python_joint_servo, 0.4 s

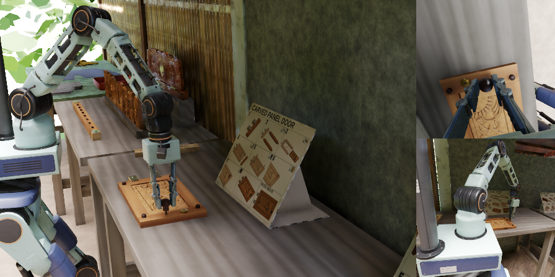R joints 31 42 -19 96 18 46 -158, 404 -370 68, 0 1 -100, -99 -16 -1, 30. Torso joints 366. Base. Camera 235 -1980 686, 18 95 -26, 98 -20 -5
arm.servo_j([0.548, 0.726, -0.329, 1.668, 0.317, 0.806, -2.758])
arm.gripper.move(0.030)
torso.move(0.366)
base.move(0.000, 0.000, 0.000)

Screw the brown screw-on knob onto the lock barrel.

arm.servo_j([0.554, 0.741, -0.322, 1.667, 0.321, 0.791, -2.762])
arm.gripper.move(0.021)
